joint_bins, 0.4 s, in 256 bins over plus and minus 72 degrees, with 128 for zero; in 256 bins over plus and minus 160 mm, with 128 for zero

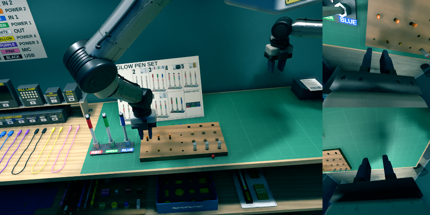R joints -25 32 -19 125 18 -89 55, 210 -260 249, 0 0 -100, -39 -92 0, 32. L joints 17 53 -75 90 40 -49 24, 280 349 120, 0 0 -100, -46 -89 0, 24. Torso joints 703. Base. Camera -465 608 770, 75 -34 -56, -47 -88 -9

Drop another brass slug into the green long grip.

128 128 128 128 128 128 128 88 125 116 125 114 121 133 132 64 129 128 128 128
